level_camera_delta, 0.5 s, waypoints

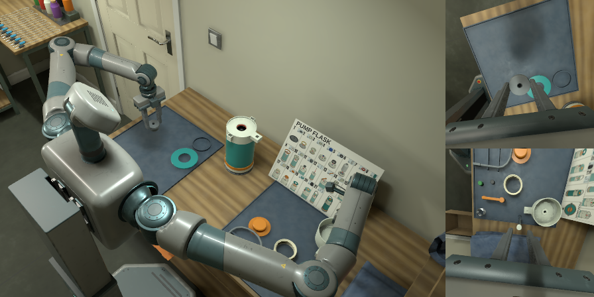R 408 1129 658, 0 100 -1, 71 1 71, 36. L -293 1173 1236, -1 100 0, 76 1 65, 52. Base. Camera 1393, 1 73 68, 100 -1 0

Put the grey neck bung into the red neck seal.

R501500499 L707423484500500499490 B500500500
